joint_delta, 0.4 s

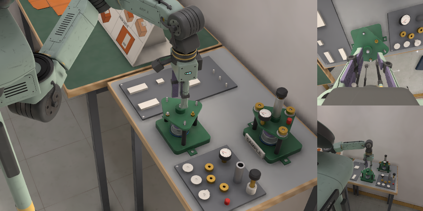R joints -39 114 70 113 -120 -98 -64, 589 -168 156, 0 0 -100, -28 -96 0, 39. Torso joints 590. Base. Camera 64 -927 1005, 37 62 -69, 86 -50 1

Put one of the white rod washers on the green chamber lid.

R604502507482502498566503 B500500500
